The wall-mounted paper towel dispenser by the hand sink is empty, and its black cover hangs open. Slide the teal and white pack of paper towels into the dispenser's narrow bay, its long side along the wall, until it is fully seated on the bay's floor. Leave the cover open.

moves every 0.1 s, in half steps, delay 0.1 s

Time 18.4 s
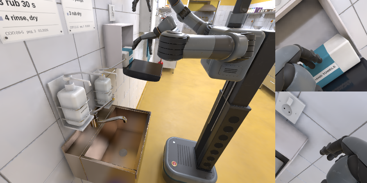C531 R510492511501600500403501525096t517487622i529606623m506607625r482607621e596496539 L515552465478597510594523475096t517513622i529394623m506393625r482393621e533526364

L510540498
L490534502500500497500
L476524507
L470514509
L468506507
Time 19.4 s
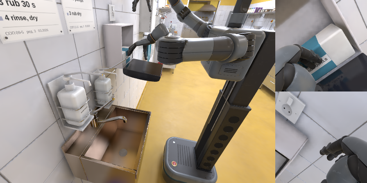C531 R511492511501600500403501525096t517487622i529606623m506607625r482607621e596496539 L504560468481598510595521475096t517513622i529394623m506394625r482393621e533529366

L478502505
L487502503
hold
Lm500498499
L500500500
hold
L503496500m500499500
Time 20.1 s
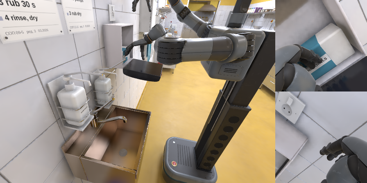C531 R510492511501600500403501525096t517487622i529606623m506607625r482607621e596496539 L501560469481598510595521475096t517513622i529394623m506393624r482393621e532529366

L519488495
L539478491
L555470486m500501500
L565464484e501482493
L565464484e501478496
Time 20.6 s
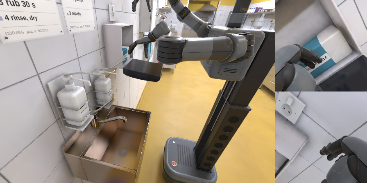C531 R510493511501600500403501525096t517487622i529606623m506607625r482607621e596496539 L511555467481598511595521475096t517513622i529394623m506392624r482393621e533527365

L558466486e500484500
L549472488500500497500e500486500
L538480492
L519490495
L506496499
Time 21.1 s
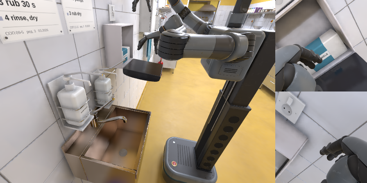C531 R510493511501600500403501525096t517487622i529606623m506607625r482607621e596496539 L524548463481598511595521476096t517513622i529394623m506393624r482393621e533524364

hold
hold
hold
hold
hold
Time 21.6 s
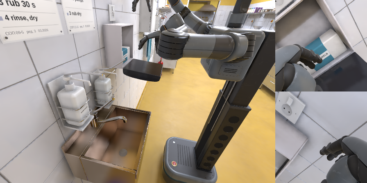C531 R510492511501600500403501525096t517487622i529606623m506607625r482607621e596496539 L524548463481598510595521475096t517513622i529394623m506393624r482393621e533524365

hold
hold
hold
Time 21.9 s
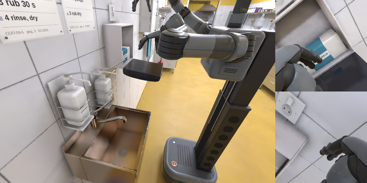C531 R510492511501600500403501525096t517487622i529606623m506607625r482607621e596496539 L524548463481598510595521475096t517513622i529394623m506393624r482393621e533524365

hold
hold
hold
hold
hold
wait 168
done
